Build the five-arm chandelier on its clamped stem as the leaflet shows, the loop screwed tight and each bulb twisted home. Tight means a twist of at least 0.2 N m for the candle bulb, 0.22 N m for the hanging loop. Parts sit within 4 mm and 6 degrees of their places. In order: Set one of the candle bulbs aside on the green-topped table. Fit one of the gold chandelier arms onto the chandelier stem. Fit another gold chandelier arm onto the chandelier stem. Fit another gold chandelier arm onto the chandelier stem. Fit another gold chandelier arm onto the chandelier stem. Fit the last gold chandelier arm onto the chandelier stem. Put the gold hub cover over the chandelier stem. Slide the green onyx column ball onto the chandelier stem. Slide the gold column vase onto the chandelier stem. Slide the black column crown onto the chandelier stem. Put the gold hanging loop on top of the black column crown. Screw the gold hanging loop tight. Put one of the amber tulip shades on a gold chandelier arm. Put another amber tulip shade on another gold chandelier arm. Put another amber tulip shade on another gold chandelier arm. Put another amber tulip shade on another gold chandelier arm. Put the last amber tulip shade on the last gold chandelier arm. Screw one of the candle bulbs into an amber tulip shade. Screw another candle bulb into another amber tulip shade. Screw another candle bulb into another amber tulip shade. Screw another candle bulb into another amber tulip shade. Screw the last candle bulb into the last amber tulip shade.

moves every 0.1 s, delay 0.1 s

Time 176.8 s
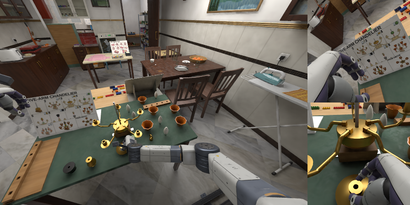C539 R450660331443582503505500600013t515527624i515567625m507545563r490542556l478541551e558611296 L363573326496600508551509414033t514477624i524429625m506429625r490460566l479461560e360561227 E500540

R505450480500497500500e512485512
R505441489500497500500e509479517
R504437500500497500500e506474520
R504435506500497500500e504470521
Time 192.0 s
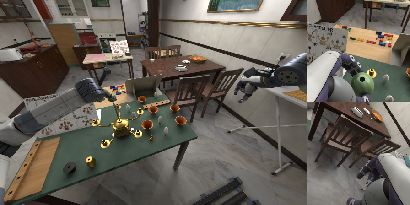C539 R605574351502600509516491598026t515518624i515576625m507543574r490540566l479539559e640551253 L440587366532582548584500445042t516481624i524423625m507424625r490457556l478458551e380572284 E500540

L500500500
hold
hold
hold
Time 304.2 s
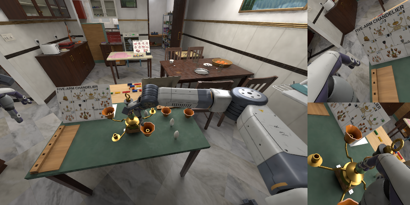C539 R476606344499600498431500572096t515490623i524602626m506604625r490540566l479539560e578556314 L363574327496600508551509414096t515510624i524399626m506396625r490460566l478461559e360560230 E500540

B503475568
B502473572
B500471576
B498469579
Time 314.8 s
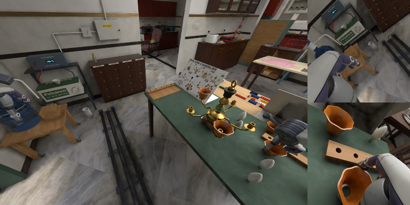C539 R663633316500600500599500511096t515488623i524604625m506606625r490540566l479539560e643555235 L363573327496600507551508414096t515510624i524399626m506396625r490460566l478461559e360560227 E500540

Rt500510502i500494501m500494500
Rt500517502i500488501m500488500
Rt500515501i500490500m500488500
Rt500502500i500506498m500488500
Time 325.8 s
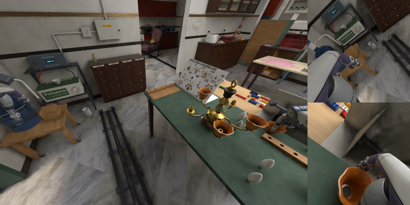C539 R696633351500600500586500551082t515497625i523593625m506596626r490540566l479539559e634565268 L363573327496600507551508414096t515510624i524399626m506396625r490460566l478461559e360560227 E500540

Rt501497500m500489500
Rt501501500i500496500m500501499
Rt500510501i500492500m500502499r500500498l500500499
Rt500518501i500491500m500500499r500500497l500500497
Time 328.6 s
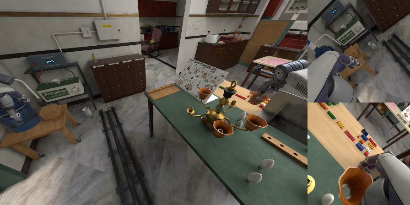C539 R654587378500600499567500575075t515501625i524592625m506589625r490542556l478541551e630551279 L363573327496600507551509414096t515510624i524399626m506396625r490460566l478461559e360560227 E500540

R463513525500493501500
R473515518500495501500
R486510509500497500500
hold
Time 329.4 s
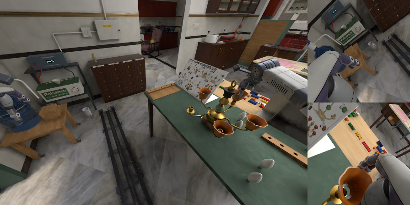C539 R640592387500600499559500581075t515501625i524592625m506589625r490542556l478541551e625553285 L363573327496600507551509414096t515510624i524399626m506396625r490460566l478461559e360560227 E500540

R501509500
R501508499
R500506499
R500504500
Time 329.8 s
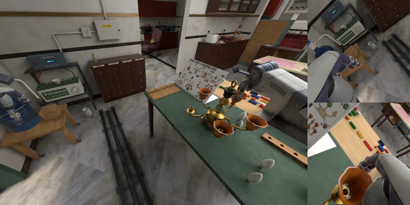C539 R640596387499600499559501581075t515501625i524592625m506589625r490542556l478541551e626555284 L363573327496600507551508414096t515510624i524399626m506396625r490460566l478461559e360560227 E500540

R500502500
hold
hold
R500503500
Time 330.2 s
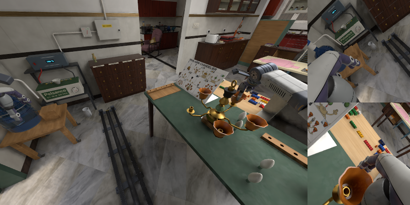C539 R640597387499600499559501581075t515501625i524592625m506589625r490542556l478541551e626555284 L363573327496600507551508414096t515510624i524399626m506396625r490460566l478461559e360560227 E500540

R500507500
R500511500
R500513500
R500512500
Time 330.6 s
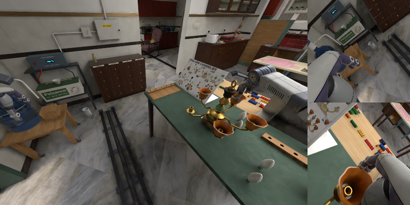C539 R640601387500600499559501581075t515501625i524592625m506589625r490542556l478541551e626557284 L363573327496600507551508414096t515510624i524399626m506396625r490460566l478461559e360560227 E500540

R500507500t500511500i499492500m500496499r500501500
Rt500504500i500497500m500499500
Rt500499500i500501500m500501500r500499500
R500500500t500497500i500504500m500504500r500499500
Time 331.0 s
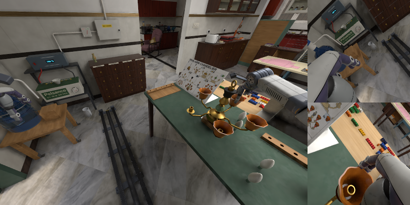C539 R640603387500600499559501581077t514499624i524592625m506590625r490542556l478541551e626557284 L363573327496600507551508414096t515510624i524399626m506396625r490460566l478461559e360560227 E500540

Rt500496500i500505500m500505500
Rt501494500i500507500m500510500r500500503l500500503
Ri500505500m500507500r500499504l500499503
Rt500499500i500502500r500499507l501498506
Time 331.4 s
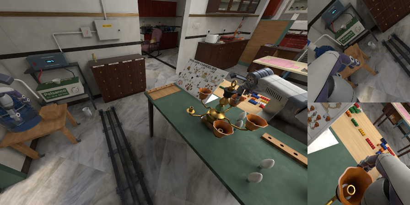C539 R640603387499600499559501581092t515492624i524600625m506599625r490541559l478541553e626558284 L363573327496600507551508414096t515510624i524399626m506396625r490460566l478461559e360560227 E500540

Rl500499504
Ri500499500r500500504l500500503
Rl500500502
Rr500500502
hold
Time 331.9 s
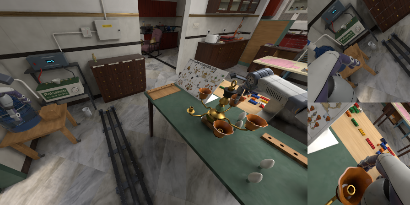C539 R640603387499600499559501581091t515494624i524599625m506599625r490540565l478540558e626558284 L363573327496600507551508414096t515510624i524399626m506396625r490460566l478461559e360560227 E500540

Rl500500501 E498500
E484500
E457500
Rl501499501 E424500
E393500
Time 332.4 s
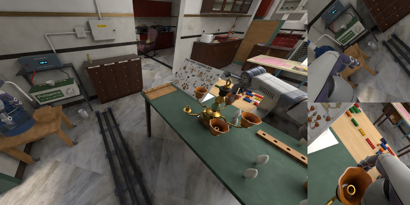C539 R623603400500600499550501587091t515494624i524599625m506599625r490540566l478540559e619558296 L354573312495600507559508420096t515510624i524399626m506396625r490460566l478461559e361560213 E494540

E369500
E358500
R500500500500500501500 E360500
E374500
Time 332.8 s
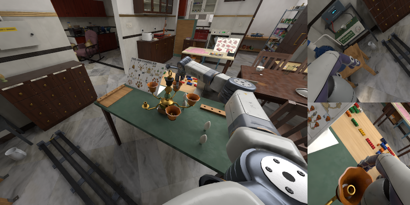C539 R515603439500600499497501600091t515494624i524599625m506599625r490540566l479539560e566558348 L331573222492600503592508463096t515510624i524399626m506396625r490460566l478461559e390560142 E463540

E400500
E436500
hold
hold
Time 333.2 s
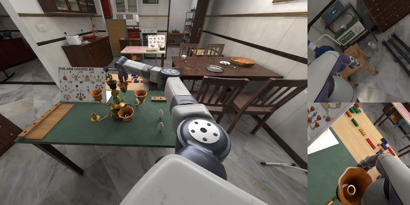C539 R429603426500600499457501590091t515494624i524599625m506599625r490540566l479539560e512558364 L348573155491600500600508503096t515510624i524399626m506396625r490460566l478461559e434560104 E439540

hold
hold
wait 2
R500499500t500498500i500502500m500502500
R500498500t500496499i500503500m500505500
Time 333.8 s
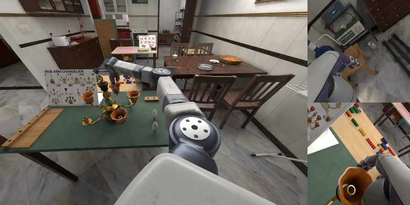C539 R424603424500600499455501589092t515493624i524600625m506600625r490540566l479539560e509558364 L350573151492600500599508506096t515510624i524399626m506396625r490460566l478461559e437560102 E437540

R500496500i500504500
R501493500t501496499i500504499m500505500
R505483501500501500500e504491501
R513474504500503500500e509488502
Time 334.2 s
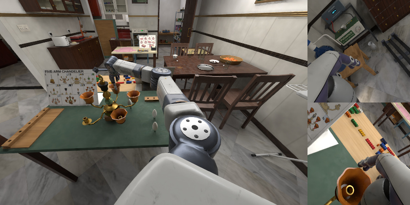C539 R424601424500600499455501589096t515488623i524605625m506606625r490540566l479539560e509557364 L350573151492600500599508506096t515510624i524399626m506396625r490460566l478461559e437560102 E437540

R532476509500506500500e524489502
R551485513500509500500
R562492514500511500500
R564496511500512500500
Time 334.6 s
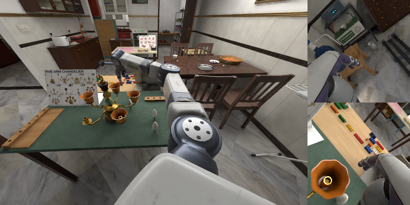C539 R443592429500600499467501594096t515488623i524606624m506607625r490540566l479539560e524553365 L350573151492600500599508506096t515510624i524399626m506396625r490460566l478461559e437560102 E437540

R562502505500512500500
R560507497500512499500
R559513490500511499500
R558519484500511500500
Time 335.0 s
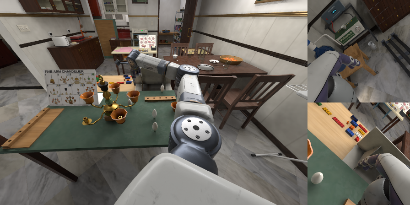C539 R469595429500600500483500599096t515488623i524606624m506607625r490540566l479539560e545554362 L350573151492600500599508506096t515510624i524399626m506396625r490460566l478461559e437560102 E437540

R559522481500512500500
R558522479499512500500
R558523478499512500500
R557523479499511499500e542497474 Le501500500
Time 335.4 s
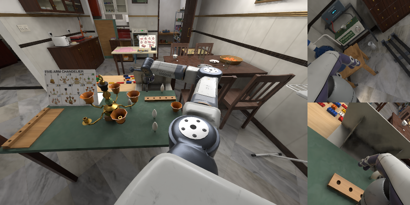C539 R491603421499600500499500600096t515488623i524606624m506607625r490540566l479539560e562553356 L350573151491600500599509506096t515510624i524399626m506396625r490460566l478461559e437560102 E437540

R558524479499511499500e539497472
R558523479499512500500e536497471
R559523479500512500500e535495468
R558523479500512500500
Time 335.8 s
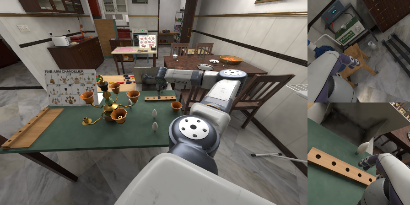C539 R518614411499600500518500598096t515488623i524606624m506607625r490540566l479539560e583551340 L350573151491600500599509506096t515510624i524399626m506396625r490460566l478461559e437560102 E437540

R558523479500511499500
R555522480500511500500
R546518483500509500500e519497473
R533513488499507500500e513500481
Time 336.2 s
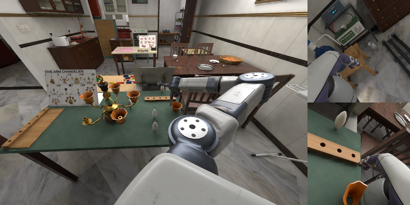C539 R539622404500600501532500595096t515488623i524606624m506607625r490540566l479539560e591548330 L350573151491600500599509506096t515510624i524399626m506396625r490460566l478461559e437560102 E437540

R517507494
hold
R500501500
R500500500
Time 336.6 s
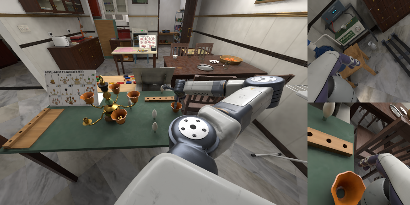C539 R545625402500600500536500593096t515488623i524606624m506607625r490540566l479539560e595549325 L350574151492600500599508506096t515510624i524399626m506396625r490460566l478461559e437560102 E437540

hold
R500504500
R500509500
R500515501
R500519501
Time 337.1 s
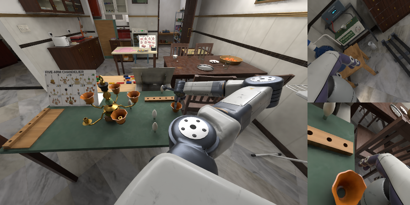C539 R545628402500600500536500593096t515488623i524606624m506607625r490540566l479539560e594549326 L350574151492600500599508506096t515510624i524399626m506396625r490460566l478461559e437560102 E437540

R499516500
R500510500
hold
hold
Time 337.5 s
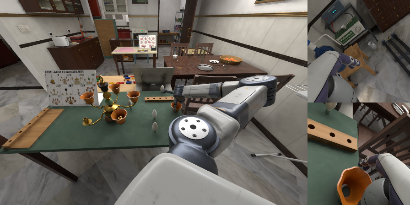C539 R545634402500600500536500593096t515488623i524606624m506607625r490540566l479539560e593550328 L350574151492600500599508506096t515510624i524399626m506396625r490460566l478461559e437560102 E437540

hold
Rt500512501i500484501m500488500
hold
Rt499514501i500487500m500488500
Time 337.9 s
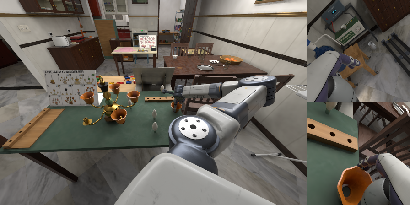C539 R545634402500600500536500593083t516497624i524592625m506597625r490540566l479539560e593550328 L350574151492600500599509506096t515510624i524399626m506396625r490460566l478461559e437560102 E437540

Rt499502500i500501500m500488500
Rt500499500m500488500
Rt501507501i499495501m500501500l500500499
Rt501515501i499491500m500502500r500500497l500500498
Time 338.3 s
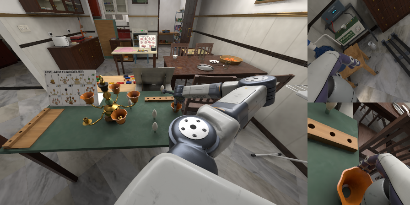C539 R545634402500600500536500593078t515497624i524592626m506588626r490540566l479539560e593550328 L350574151492600500599508506096t515510624i524399626m506396625r490460566l478461559e437560102 E437540

Rt501520501i499490500m500500499l501500497
Rm500496499r500500497
Ri500488500m500495499r500500497l501500497
R500499500m500496500r500500497
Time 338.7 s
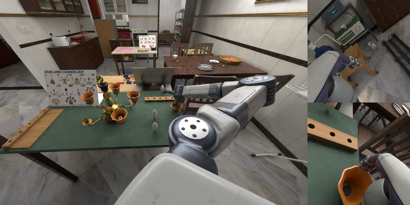C539 R545634402500600500536500593074t515502624i524592625m506589625r490540562l480539556e593550328 L350574151492600500599508506096t515510624i524399626m506396625r490460566l478461559e437560102 E437540

R500496500r500500497l500500498
R500490499i499489501r500500497l500500498
R500483499
R500481500r499501498l500501498
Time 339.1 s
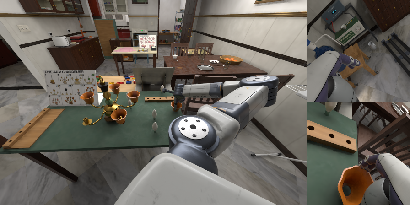C539 R545630402500600500536500593074t515502624i524592625m507589625r491540559l479539553e594549326 L350574151491600500599509506096t515510624i524399626m506396625r490460566l478461559e437560102 E437540

R501483500
R500489500
Rr500501499l500501499
hold
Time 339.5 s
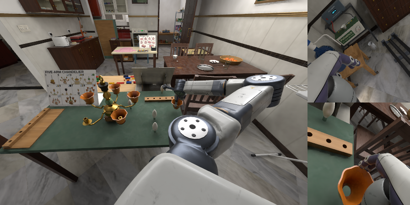C539 R545625402500600500536500593074t515502624i524592625m507589625r490541558l479540552e595548325 L350574151491600500599509506096t515510624i524399626m506396625r490460566l478461559e437560102 E437540

hold
R490493496500499500500r500501499l500501499e500503500
R478485492500497500500e499503502
R464475486500494499500e495501507
R453469483500492499500e493499512
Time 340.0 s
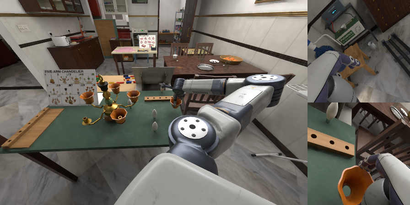C539 R539620399500600500533500594074t515502624i524592625m507589625r490542556l478542551e594548326 L350573151491600500599509506096t515510624i524399626m506396625r490460566l478461559e437560102 E437540

R449467481500492500500e488502517
R448466481500492500500e485503521
R449467480500492500500
R449466481500492500500
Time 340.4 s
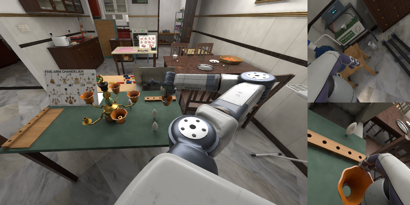C539 R518606391501600500522499598074t515502624i524592625m507589625r490542556l478542551e588549334 L350573151492600500599508506096t515510624i524399626m506396625r490460566l478461559e437560102 E437540

R449466481499492500500
R448466480499492500500
R448467480500492500500
R449467481500491500500
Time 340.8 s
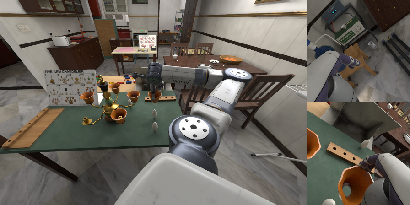C539 R496592383500600500510500599074t515502624i524592625m507589625r490542556l478542551e574551348 L350573151492600500599508506096t515510624i524399626m506396625r490460566l478461559e437560102 E437540

R449466481499491500500
R448465481499492500500
R448466480500492499500
R449467481500492499500
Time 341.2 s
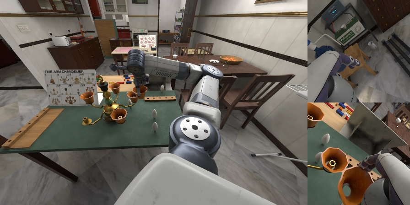C539 R475577375500600500498500600074t515502624i524592625m507589625r490542556l478542551e551552360 L350573151491600500599509506096t515510624i524399626m506396625r490460566l478461559e437560102 E437540

R456472483500493500500e451487513 Le499500500
R463475485500494500500e463478507
R466476486500494501500e466476503
R460480485500494500500e463477502
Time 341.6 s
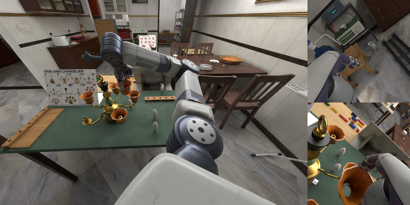C539 R457565367501600500488500599074t515502624i524592625m507589625r490542556l478542551e532545364 L350573151492600500599508506096t515510624i524399626m506396625r490460566l478461559e437560102 E437540

R454485483500493500500t502515500i498488501r500501499e460472498
R451494482500492500500e462474496
R453504482500492500500
R455517483500491501500
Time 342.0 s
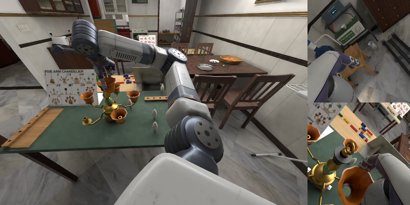C539 R438560360502600500478500597074t515502624i523592625m506589625r490543556l478542551e516536363 L350573151492600500599508506096t515510624i524399626m506396625r490460566l478461559e437560102 E437540

R457529484500491501500
R458539484500492500500
R458544484500492500500e468510495
R458546484500492501500
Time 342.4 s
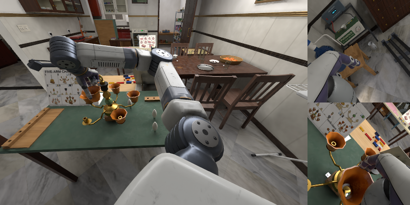C539 R419573353502600500466501594074t516502624i523592625m506589625r490543555l478542551e501539361 L350573151491600500599509506096t515510624i524399626m506396625r490460566l478461559e437560102 E437540

R460545485500492501500
R468538487500494501500
R477527491500496501500
R488514496500497501500
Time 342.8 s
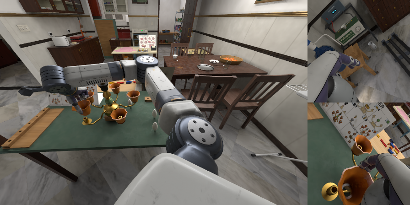C539 R404590347502600500457500590074t516502624i523592625m506589625r490543555l478542551e490545358 L350573151492600500599508506096t515510624i524399626m506396625r490460566l478461559e437560102 E437540

hold
hold
hold
R500503500498500501500
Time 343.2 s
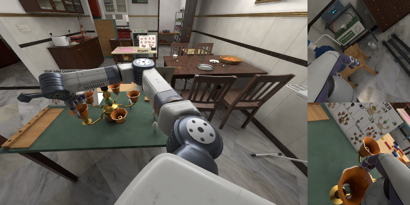C539 R402593347501600501455500589074t516502624i523592625m506589625r490543555l478542551e490545358 L350573151491600500599509506096t515510624i524399626m506396625r490460566l478461559e437560102 E437540

R500506500497500501500t500515500i500488500
R501508501497500501500
R501507501
R501506500
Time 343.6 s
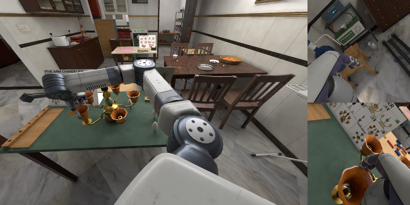C539 R402595347500600497455503589073t515501624i524591625m506589625r490543555l478542551e491547359 L350573151492600500599508506096t515510624i524399626m506396625r490460566l478461559e437560102 E437540

R500504500
R500502500
hold
hold
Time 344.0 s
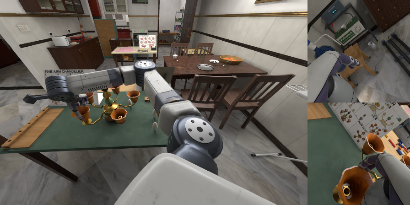C539 R402597347500600497455503589073t514501624i524591625m506589625r490543555l478542551e491548359 L350573151492600500599508506096t515510624i524399626m506396625r490460566l478461559e437560102 E437540

R500503500
R500507500
R500512500e500501500
R500514500
R500511500
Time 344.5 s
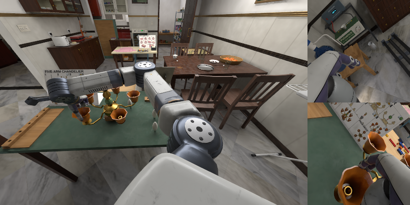C539 R402600347500600497455503589073t514501624i524591625m506589625r490543555l478542551e491548359 L350573151492600500599508506096t515510624i524399626m506396625r490460566l478461559e437560102 E437540

R501507500t502511501i499492501m500498500
R501503500t501504500i500497500m500499500
Rt500499500i500501500m500501500
Rt499497500i500503500m500503500
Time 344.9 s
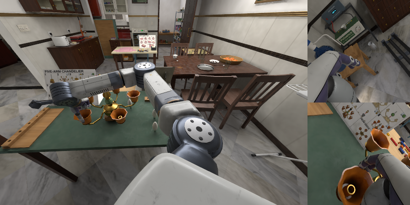C539 R403603347500600497455503589075t515500624i524592625m507589625r490543555l478542551e491549359 L350573151491600500599509506096t515510624i524399626m506396625r490460566l478461559e437560102 E437540

Rt500495500i500504500m500505500
Rt500494500i500506500m500508500r500498504l500499504
Rt500497500i499504500m500506500r500499503l500499503
Rt500501500i499501500r500498506l501498505
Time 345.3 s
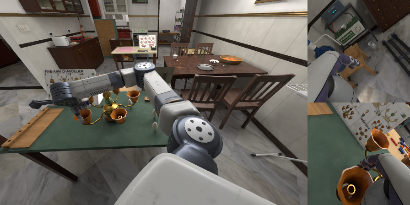C539 R403603347500600497455503589088t515494624i524598625m507596625r490542558l478541553e491549359 L350573151492600500599508506096t515510624i524399626m506396625r490460566l478461559e437560102 E437540

Rl500500503
Ri500499501l500500503
Rr500500502l500500502
Rr500500502
